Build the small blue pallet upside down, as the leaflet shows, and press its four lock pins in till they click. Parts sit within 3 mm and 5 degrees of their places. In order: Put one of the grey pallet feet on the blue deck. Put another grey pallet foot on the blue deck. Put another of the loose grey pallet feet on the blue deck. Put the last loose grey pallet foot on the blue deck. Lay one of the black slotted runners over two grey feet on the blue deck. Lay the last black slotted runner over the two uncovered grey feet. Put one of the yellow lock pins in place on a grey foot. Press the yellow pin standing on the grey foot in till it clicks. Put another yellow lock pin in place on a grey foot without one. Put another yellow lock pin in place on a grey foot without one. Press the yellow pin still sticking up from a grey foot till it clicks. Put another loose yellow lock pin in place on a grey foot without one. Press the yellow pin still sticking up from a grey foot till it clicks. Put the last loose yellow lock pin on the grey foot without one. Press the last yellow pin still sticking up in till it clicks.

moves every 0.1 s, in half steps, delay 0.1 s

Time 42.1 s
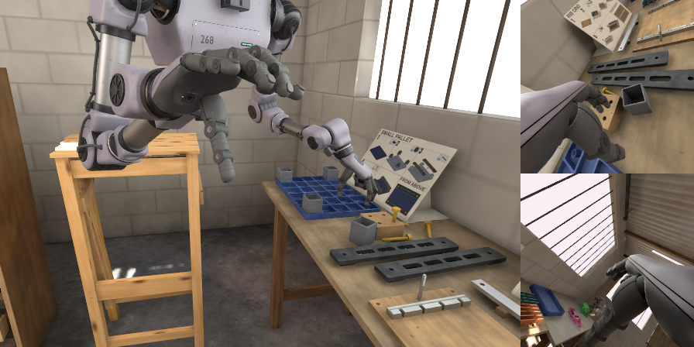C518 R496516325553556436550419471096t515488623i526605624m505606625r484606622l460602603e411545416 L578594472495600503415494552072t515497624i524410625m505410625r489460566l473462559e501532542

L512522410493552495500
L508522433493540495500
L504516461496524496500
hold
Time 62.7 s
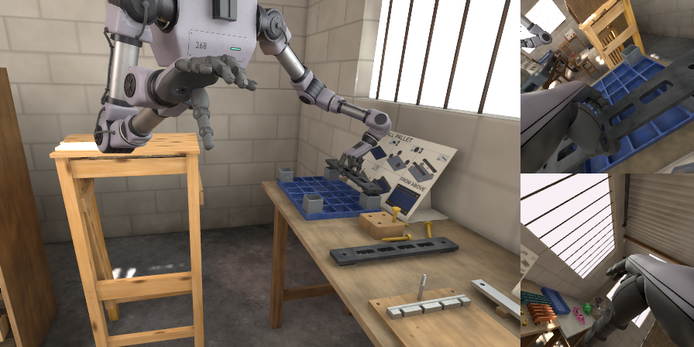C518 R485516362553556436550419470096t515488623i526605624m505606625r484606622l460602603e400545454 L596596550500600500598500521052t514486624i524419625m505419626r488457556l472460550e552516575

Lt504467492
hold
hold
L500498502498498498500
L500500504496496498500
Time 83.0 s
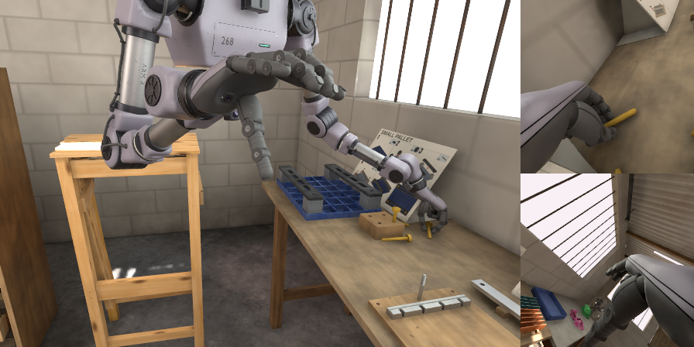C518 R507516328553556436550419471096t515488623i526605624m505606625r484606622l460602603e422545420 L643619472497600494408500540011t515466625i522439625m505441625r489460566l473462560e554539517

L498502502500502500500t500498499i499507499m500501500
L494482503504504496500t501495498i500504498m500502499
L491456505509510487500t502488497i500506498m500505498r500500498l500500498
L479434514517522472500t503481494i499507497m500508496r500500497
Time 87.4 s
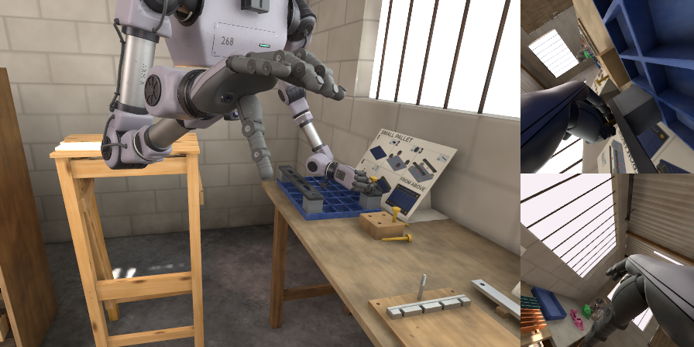C518 R507516328553556436550419471096t515488623i526605624m505606625r484606622l460602603e422545420 L604596510599514498503494600006t514464625i521442626m505443625r488457556l472461551e531515563

Li500499500m500499500
L498496500t500503500i500497500m500497500
L486498500t500506500i501494500m500494500r500501503l500500502
L474498501t500506500m500494500r500501505l500501505
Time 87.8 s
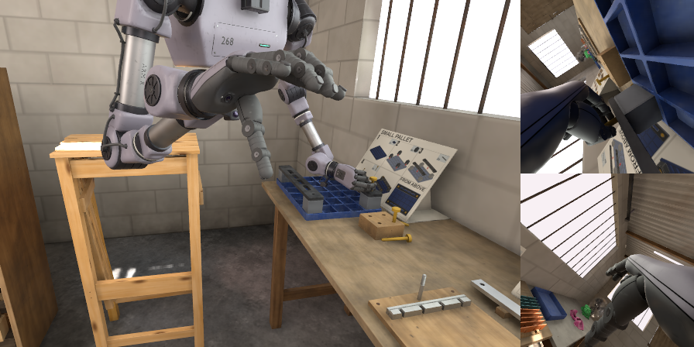C518 R507516328553556436550419471096t515488623i526605624m505606625r484606622l460602603e422545420 L604596510599514498503494600009t514465625i522440626m505441625r488458556l473461552e531515564

L466496502t501504500r500501508
L468488500r500501506l500501505
L480464500499500506500r500501505
L496440502499500512500
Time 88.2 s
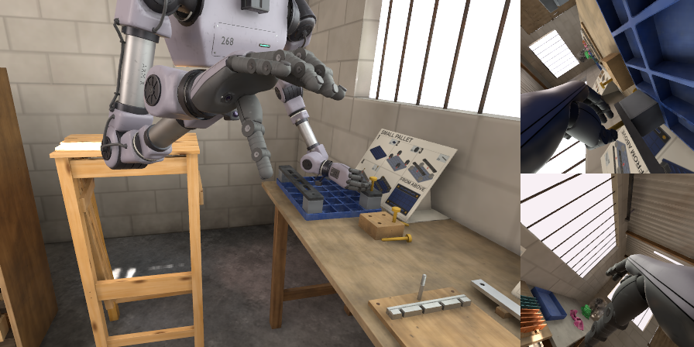C518 R507516328553556436550419471096t515488623i526605624m505606625r484606622l460602603e422545420 L598594510599514498503494600020t515471625i522435626m505436626r489460563l473462557e527513565

L511434509500500516500l500500501
L521444512500500516500
L532468516500500514500
L536494518501500512500
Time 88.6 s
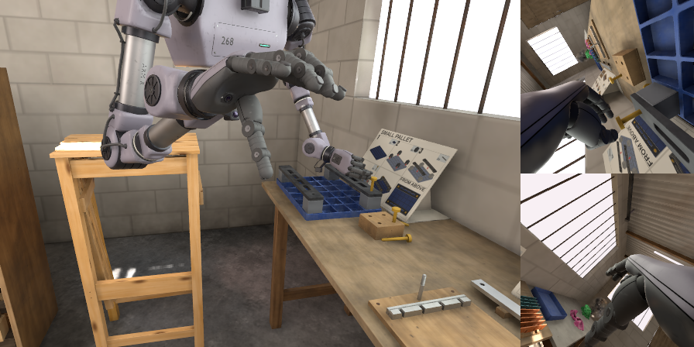C518 R507516328553556436550419471096t515488623i526605624m505606625r484606622l460602603e422545420 L599583512597525498503495600020t515471625i522435626m505435626r489460566l473462559e535499574

L524518513501500508500
L509532505
L500538500
L498540500
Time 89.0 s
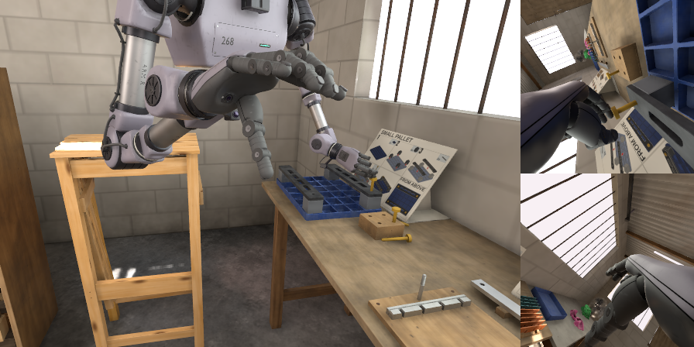C518 R507516328553556436550419471096t515488623i526605624m505606625r484606622l460602603e422545420 L604585514595531498504495600020t515471625i522435626m505435626r489460566l473462559e540497573

L496546502
L496546502
L496540502i500496501
L496532502
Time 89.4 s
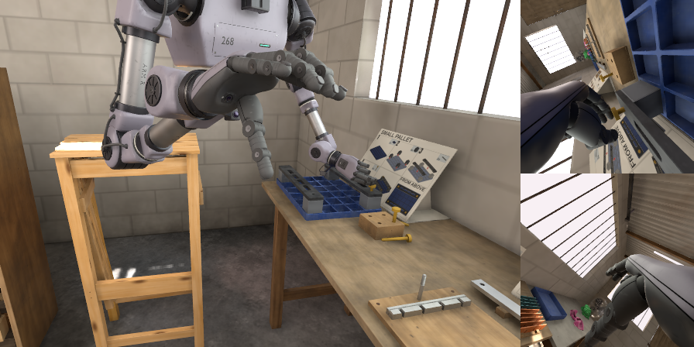C518 R507516328553556436550419471096t515488623i526605624m505606625r484606622l460602603e422545420 L605592514595530498503496600019t515471625i522438625m505435626r489460566l473462559e536504570

L496520502
Li500496501
Li501494501
hold
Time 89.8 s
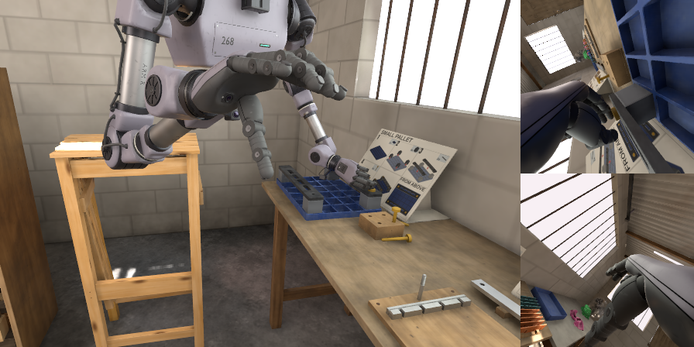C518 R507516328553556436550419471096t515488623i526605624m505606625r484606622l460602603e422545420 L605595514595530498504496600019t515471625i522437625m505435626r489460566l473462559e535507569

L498506502t500501500i501493501
L498486500t500504500i501489501m500496500
L501460494502498500500t500508500i501485501m500492500
L513430472497496494500i501490500
L525418453495492489500i500499500
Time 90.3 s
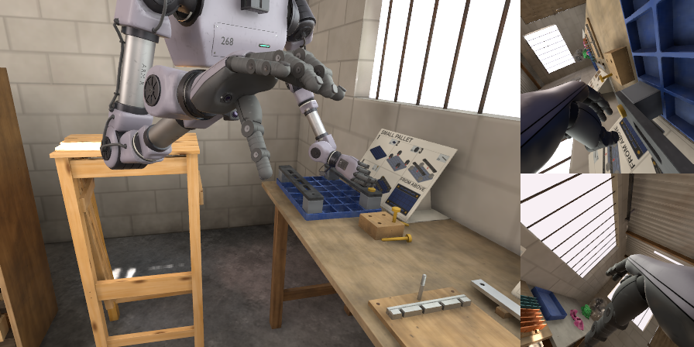C518 R507516328553556436550419471096t515488623i526605624m505606625r484606622l460602603e422545420 L605590513595530499502495600033t515476625i523425626m505430626r489460566l473462559e537504571

L534414442492486485500i500503500
L539412439490478483500i500504500
L550412448486468483500
L562414457484462484500
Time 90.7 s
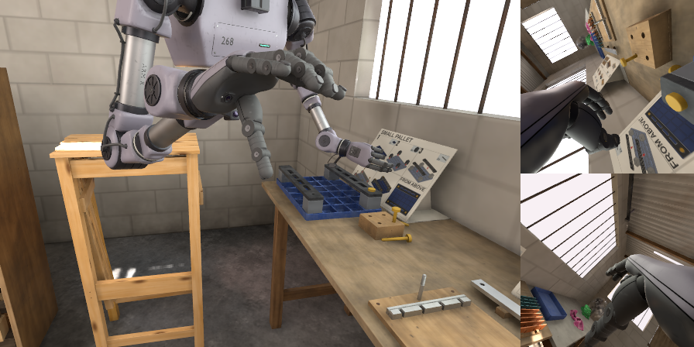C518 R507516328553556436550419471096t515488623i526605624m505606625r484606622l460602603e422545420 L612572502597521509490501600036t515479625i523427626m505428626r489460566l473462559e540501572

L573416472485454488500
L583420485483446492500
L587434502482438502500
L586450512479434512500
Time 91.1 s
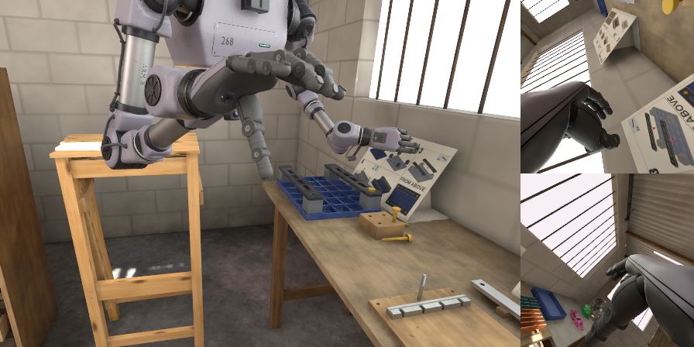C518 R507516328553556436550419471096t515488623i526605624m505606625r484606622l460602603e422545420 L628555499590518540458514590036t515479625i523427626m505427626r489460566l473462559e538511566

L576480512481436528500
L563506505481442542500
L545530485480454557500
L528542465481468563500
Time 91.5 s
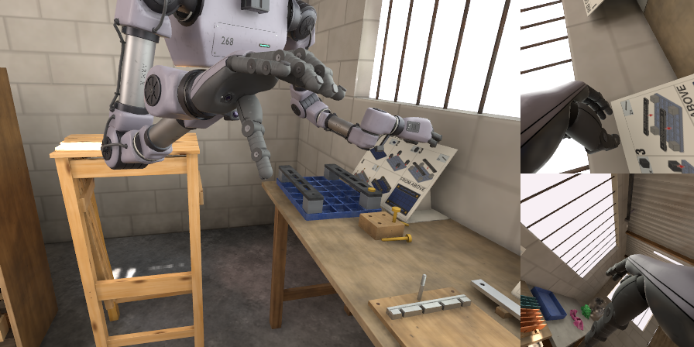C518 R507516328553556436550419471096t515488623i526605624m505606625r484606622l460602603e422545420 L641553502559543568422509562036t515479625i523427626m505427626r489460566l473462559e543526550

L513548440480482571500
L501546421480496573500
L488538409480510571500
L479532400480520571500
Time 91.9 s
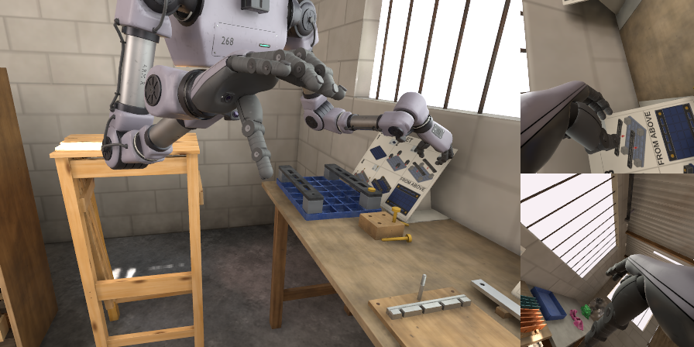C518 R507516328553556436550419471096t515488623i526605624m505606625r484606622l460602603e422545420 L642564489523573564420477556036t515479625i523427626m505427626r489460566l473462559e554535529

L472524396482528569500
L468518397481534563500
L462522400479540561500
L458534410478542557500
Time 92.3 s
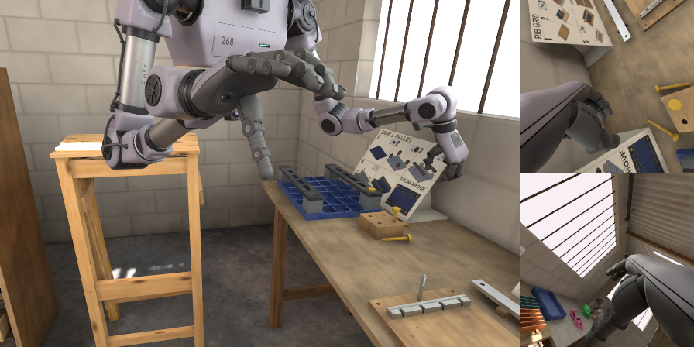C518 R507516328553556436550419471096t515488623i526605624m505606625r484606622l460602603e422545420 L635569467498586551452454575036t515479625i523427626m505427626r489460566l473462559e564536511

L458556428481536548500
L455582445486530540500
L458600469493520529500
L462606488498514518500
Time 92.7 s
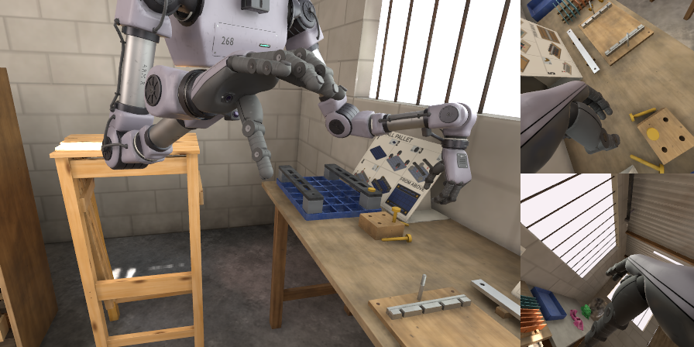C518 R507516328553556436550419471096t515488623i526605624m505606625r484606622l460602603e422545420 L626582453482588544487453587036t515479625i523427626m505427626r489460566l473462559e567535498

L466606504501508510500
L469598510504506504500
L479570510504504500500
L487544506502504500500
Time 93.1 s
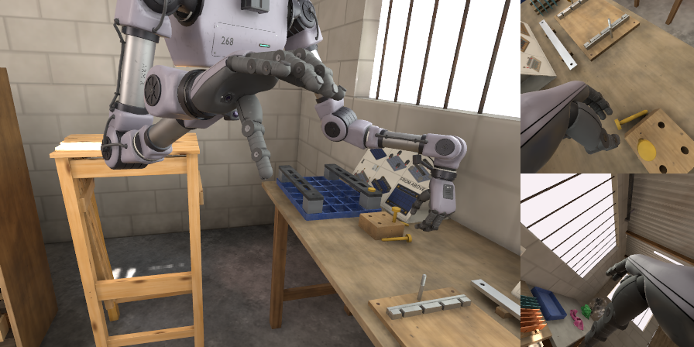C518 R507516328553556436550419471096t515488623i526605624m505606625r484606622l460602603e422545420 L619603453478585547496451587036t515479625i523427626m505427626r489460566l473462559e563537492

L494520505
L496512502
hold
hold
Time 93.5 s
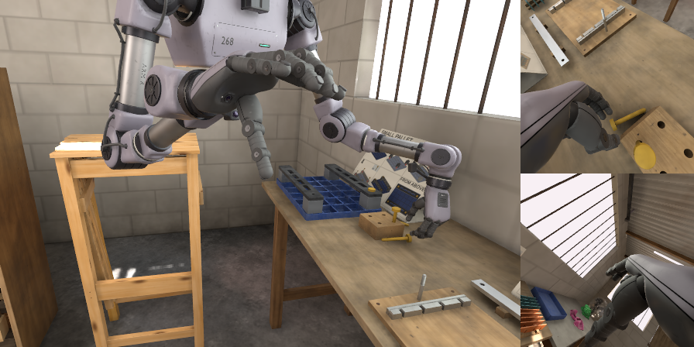C518 R507516328553556436550419471096t515488623i526605624m505606625r484606622l460602603e422545420 L618607454479585548497451587036t515479625i523427626m505427626r489460566l473462559e562538491

hold
L498518500502502500500
L498536498
L498542496
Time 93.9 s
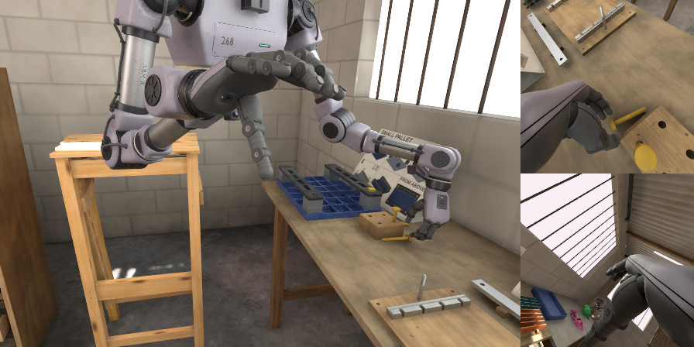C518 R507516328553556436550419471096t515488623i526605624m505606625r484606622l460602603e422545420 L617610454479585548498450587036t515479625i523427626m505427626r489460566l473462559e562538490

L500536498
L500524500
hold
hold
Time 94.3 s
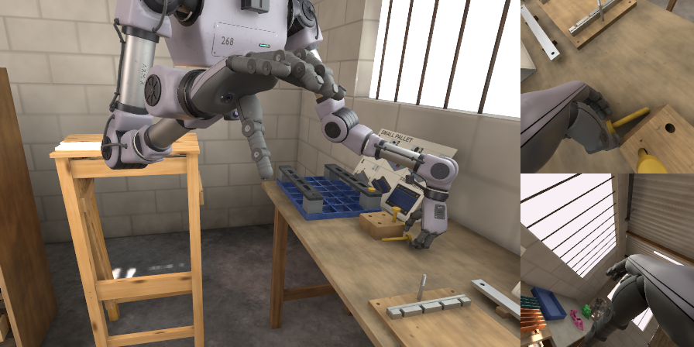C518 R507516328553556436550419471096t515488623i526605624m505606625r484606622l460602603e422545420 L617616453479585549498450587036t515479625i523427626m505429625r489460566l473462559e562537486

hold
Lt500495500i500504500m500503500
Lt500494500i499506500m500505500
Lt500494500
Lt500494500i499506500m500505500
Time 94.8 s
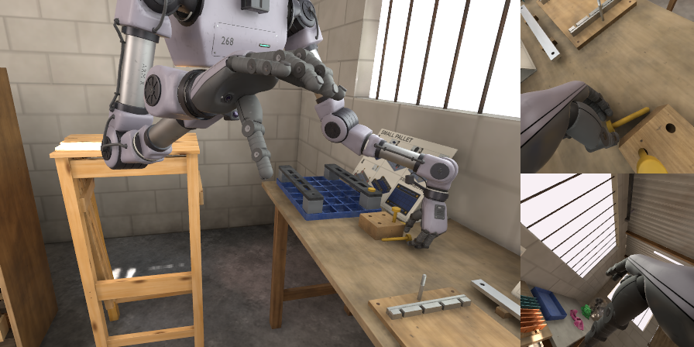C518 R507516328553556436550419471096t515488623i526605624m505606625r484606622l460602603e422545420 L617616453479585548498450587027t515474625i522432626m505432625r489460566l473462559e562537486

Lt500494500i499506500m500505500
L500500500i499506499m500505500
Li499506500m500502500
Lt500499500i499506500m500499500
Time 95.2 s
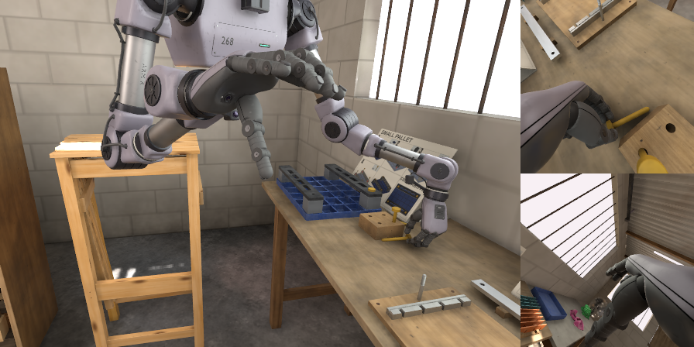C518 R507516328553556436550419471096t515488623i526605624m505606625r484606622l460602603e422545420 L617616453479585549498450587018t515470625i522439625m505436626r489460566l473462559e562537486

Lt500499499
Lt500494498i500501499m500503499
Lt501489497i500502498m500505498r500499498l500500499
Lt501491498r500500497l500500497
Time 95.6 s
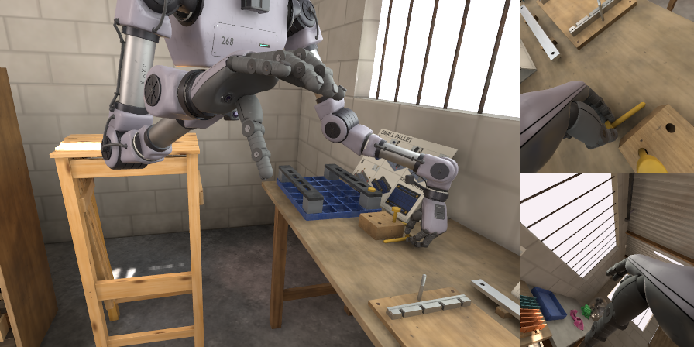C518 R507516328553556436550419471096t515488623i526605624m505606625r484606622l460602603e422545420 L617616454479585549498450587015t515469624i521443625m505436625r489460566l473462559e562537486

hold
L501500494t500493498r500500497
L506500481t500492498m500506498r500500497l500500498
L509500469l500500498
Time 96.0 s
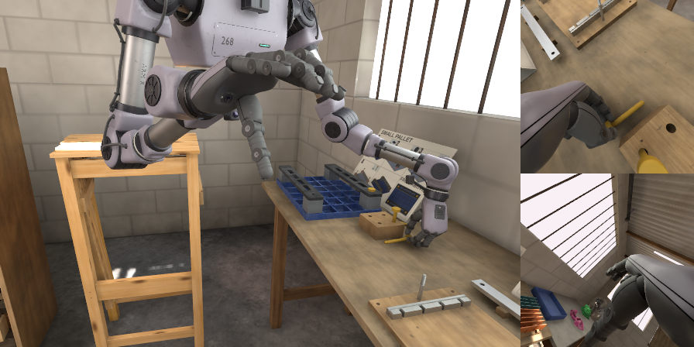C518 R507516328553556436550419471096t515488623i526605624m505606625r484606622l460602603e422545420 L617616453479585549498450586012t516467624i521443624m505436625r489460562l473462556e562537486

L508502465500502500500m500503499r500499497l500500498
L504504467l500499498
L505506469
L503506477498502498500r500499500
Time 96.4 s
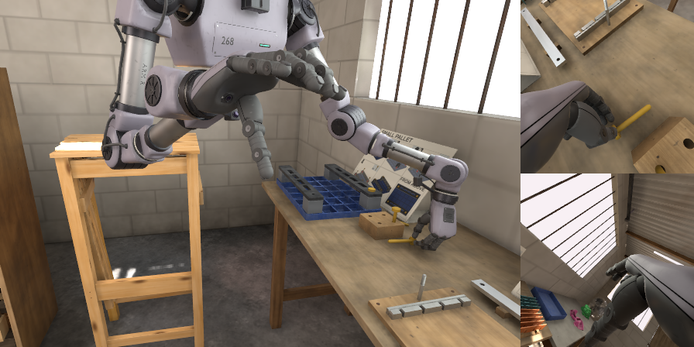C518 R507516328553556436550419471096t515488623i526605624m505606625r484606622l460602603e422545420 L620615446480585549498450586009t516466624i521444624m505441624r488459559l473462554e565534479

L499506490t500493498i500501500
Lt500496499m500501500
L500500500500500500500t500496499i500502500m500502500r500500499l500499499
Lt499506502i500498501m500498501r500502507l500501506
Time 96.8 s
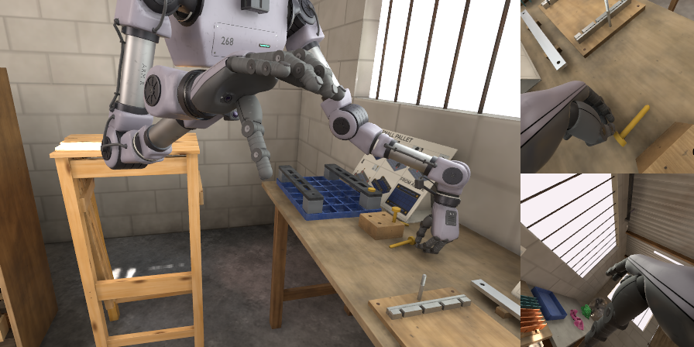C518 R507516328553556436550419471096t515488623i526605624m505606625r484606622l460602603e422545420 L620616444481585549499450587001t516459622i521444624m505441624r488458559l473461553e566533476

L500500500t499503502i500501501m500501501
Lt499502502i500502501m500502501
Lt500498501i500504500
Lt500496500i500505500m500504500
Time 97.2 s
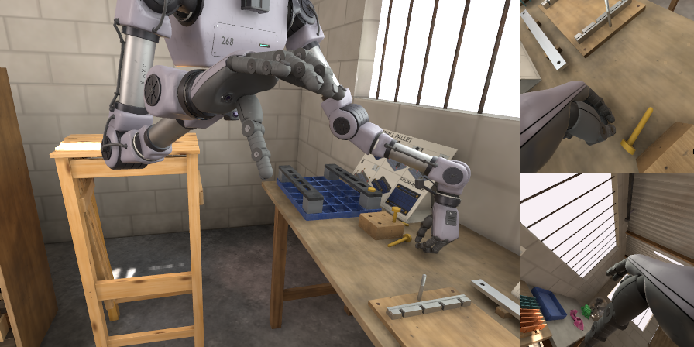C518 R507516328553556436550419471096t515488623i526605624m505606625r484606622l460602603e422545420 L620616444481585549499450587003t515462624i521445625m505443625r489460566l473462559e566533476

Lt500496500m500504500
Lt500504500i500495500m500498500
L500498500t500508500i501489501m500494500
Lt500511500i501488501m500490501
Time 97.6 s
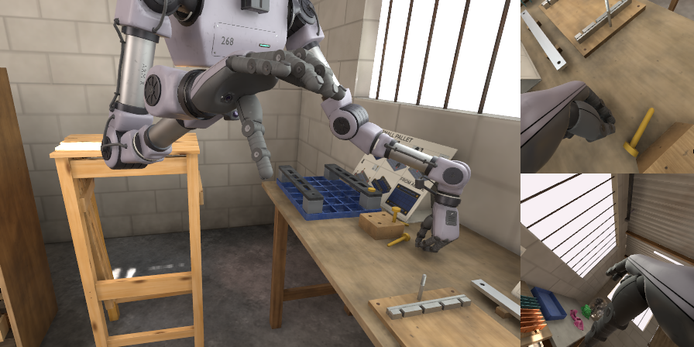C518 R507516328553556436550419471096t515488623i526605624m505606625r484606622l460602603e422545420 L620616444481585549499450587001t515461624i521446625m505445625r489460566l473462559e566533476

L500498500t500512500i501488500m500489501
L500496500t500512500i501490499m500488500
Lt500510500i501491499m500491500
L500498500
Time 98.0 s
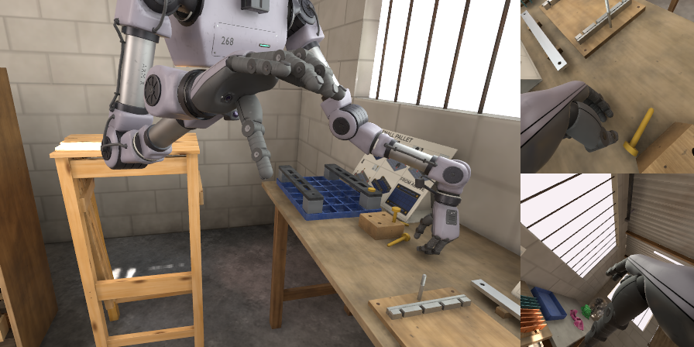C518 R507516328553556436550419471096t515488623i526605624m505606625r484606622l460602603e422545420 L620615444481585549499450587029t515475624i522431625m505431625r489460566l473462559e566533476

L500498500
L500492500
L500476500
L500462500
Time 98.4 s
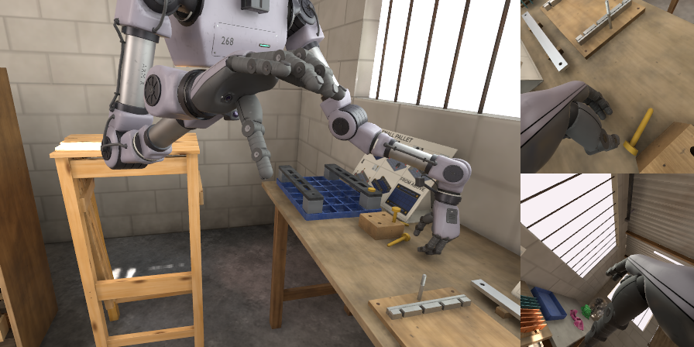C518 R507516328553556436550419471096t515488623i526605624m505606625r484606622l460602603e422545420 L620614444481585549499450587037t515479625i523427625m505428626r489460566l473462559e566533477

L500454500
L500458500
L500476500
hold
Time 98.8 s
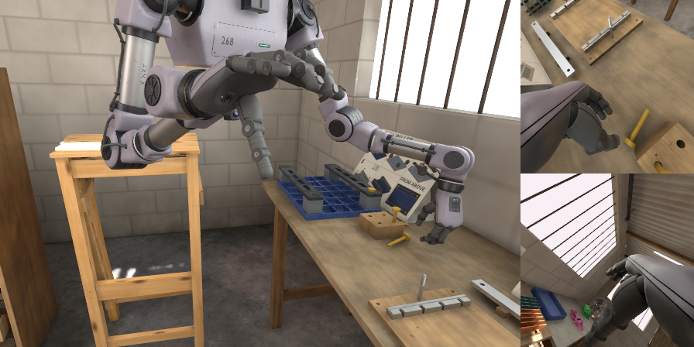C518 R507516328553556436550419471096t515488623i526605624m505606625r484606622l460602603e422545420 L620605444481585549499450587037t515479625i523427625m505428626r489460566l473462559e564535480

hold
hold
L494498505482502500500t500496500i500502500m500503500
L485498510464504498500t500494500i500505500m500506500
L476508519449508498500t500494500
